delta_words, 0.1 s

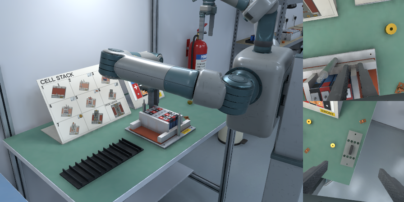R 314 281 1595, 0 100 0, 54 0 84, 128. L 15 598 1264, 0 100 0, 67 0 75, 24. Base. Camera 1510, 0 40 92, 100 -1 0

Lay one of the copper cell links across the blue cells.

R right 0 L right 1 up 30 tipaway 0 B500500500
